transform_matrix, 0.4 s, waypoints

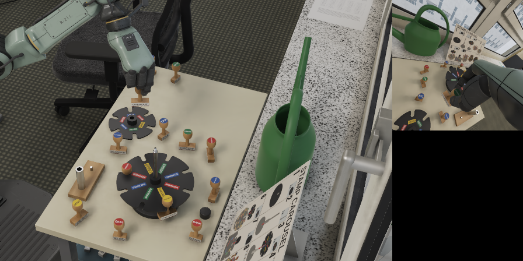R 477 224 967, -1 1 -100, 87 -49 -1, 11, tips 20 34 149, 21 74 151, 8 55 76, -13 52 67. Camera 1156 -827 2032, -31 64 -70, 88 47 4
matrix: 0.488 0.873 -0.009 0.477 0.873 -0.488 0.012 0.224 0.006 -0.014 -1.000 0.967; gripper: 0.011; thumb: 0.020 0.034 0.149; index: 0.021 0.074 0.151; middle: 0.008 0.055 0.076; ring: -0.013 0.052 0.067

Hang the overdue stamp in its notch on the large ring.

matrix: 0.643 0.766 -0.005 0.549 0.766 -0.643 0.004 0.090 0.000 -0.006 -1.000 0.974; gripper: 0.000; thumb: 0.021 0.045 0.146; index: 0.022 0.064 0.148; middle: 0.008 0.054 0.076
